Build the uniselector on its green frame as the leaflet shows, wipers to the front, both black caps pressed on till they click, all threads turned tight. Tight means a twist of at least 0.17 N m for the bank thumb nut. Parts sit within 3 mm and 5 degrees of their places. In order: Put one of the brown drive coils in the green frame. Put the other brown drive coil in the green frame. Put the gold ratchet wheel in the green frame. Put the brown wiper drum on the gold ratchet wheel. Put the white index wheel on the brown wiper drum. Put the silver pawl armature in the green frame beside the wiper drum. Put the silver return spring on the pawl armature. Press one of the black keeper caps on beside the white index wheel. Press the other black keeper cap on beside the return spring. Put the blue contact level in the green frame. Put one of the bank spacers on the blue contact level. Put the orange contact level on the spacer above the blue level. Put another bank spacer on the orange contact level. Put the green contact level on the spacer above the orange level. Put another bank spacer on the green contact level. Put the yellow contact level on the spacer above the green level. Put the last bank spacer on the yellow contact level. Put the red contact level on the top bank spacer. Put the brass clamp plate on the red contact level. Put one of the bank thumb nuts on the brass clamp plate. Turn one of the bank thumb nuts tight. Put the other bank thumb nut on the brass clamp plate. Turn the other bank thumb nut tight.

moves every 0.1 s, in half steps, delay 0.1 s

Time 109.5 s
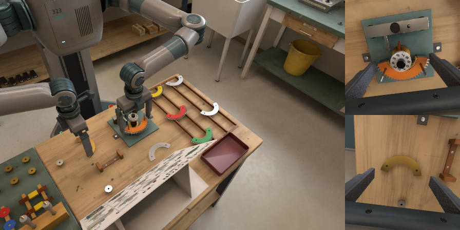C549 R425694378500600500565500424128e347615347 L474698407500600500574500567123e526618473

L501500503500500500510
hold
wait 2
L499494502
L499480502
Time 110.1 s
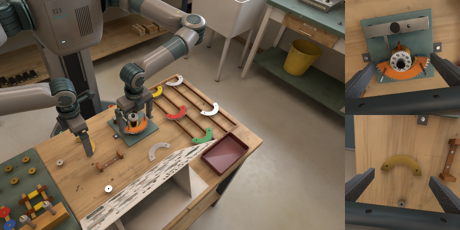C549 R425694378500600500565500424128e347615347 L474698407500600500574500567128e526619473

L501458503
L505422504
L514388509
L540368519
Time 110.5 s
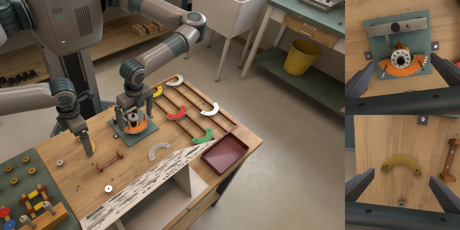C549 R425694378500600500565500424128e347615347 L475690407500600500574500567128e527612474

L570370530e530420556
L607402546
L635442557
L651486565
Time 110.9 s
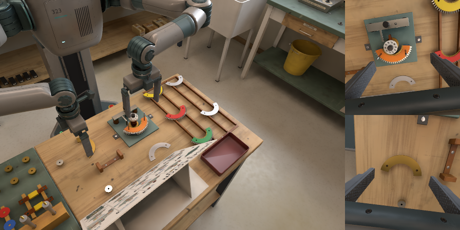C549 R425694378500600500565500424128e347615347 L487670412500600500574500567128e534602486

L657514565
L657534565
L655542565
L653550564e528528592
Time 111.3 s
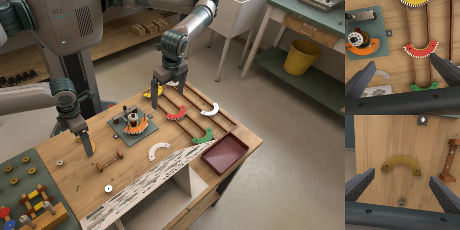C549 R425694378500600500565500424128e346615347 L513673422499600500574501567128e542606505

L651556563
L650560562
L644564560
L632564554
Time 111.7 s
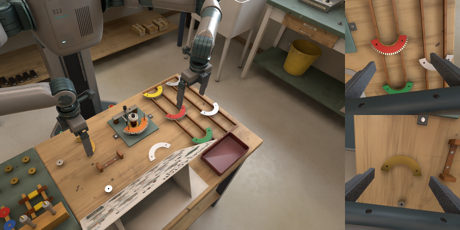C549 R425694378500600500565500424128e346615347 L538682433499600500574501567128e545611519

L611560546
L578550531
L548538520
L522522510
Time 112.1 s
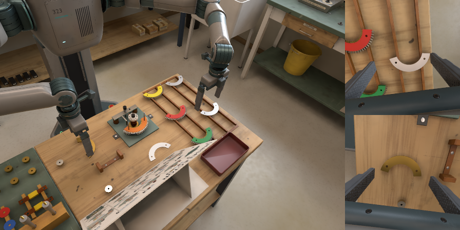C549 R425694378500600500565500424128e347615347 L556692440499600500574501567128e546616524

hold
hold
hold
hold
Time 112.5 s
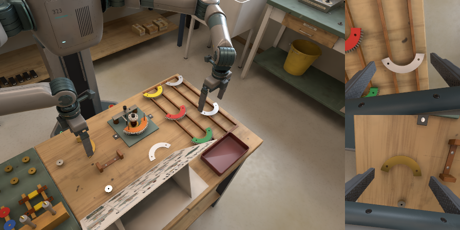C549 R425694378500600500565500424128e347615347 L558695441500600500574500567128e546617525

hold
L496496499
L494496498
hold
L496498499
hold
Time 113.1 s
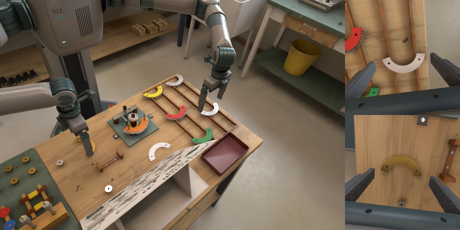C549 R425694378500600500565500424128e347615347 L558694441500600500574500567128e546617524

hold
hold
L500514504
L502530507
L502540507
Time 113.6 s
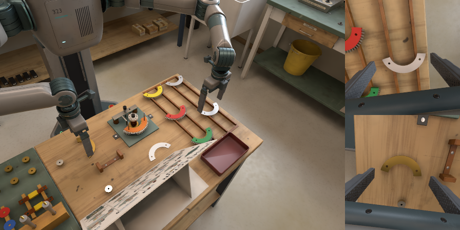C549 R425694378500600500565500424128e347615347 L558696441500600500574500567128e546618524

L500538504
L499526502
hold
hold
